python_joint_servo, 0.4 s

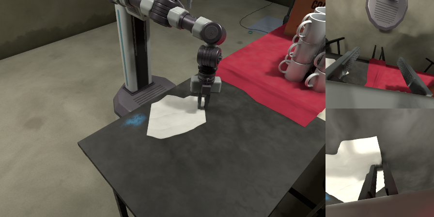R joints 94 7 -122 25 -76 21 157, 694 -256 737, 11 -12 -99, 72 70 0, 17. L joints 135 8 -86 123 -69 42 -145, 309 -14 970, 0 0 -100, 0 100 0, 104. Torso joints 540. Camera 1113 -846 1407, -54 48 -69, 67 75 0
right.servo_j([1.638, 0.117, -2.123, 0.429, -1.319, 0.372, 2.742])
right.gripper.move(0.017)
left.servo_j([2.357, 0.139, -1.507, 2.151, -1.212, 0.725, -2.537])
left.gripper.move(0.104)
torso.move(0.540)

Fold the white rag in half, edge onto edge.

right.servo_j([1.629, 0.120, -2.117, 0.427, -1.309, 0.368, 2.742])
right.gripper.move(0.007)
left.servo_j([2.356, 0.139, -1.509, 2.149, -1.212, 0.725, -2.540])
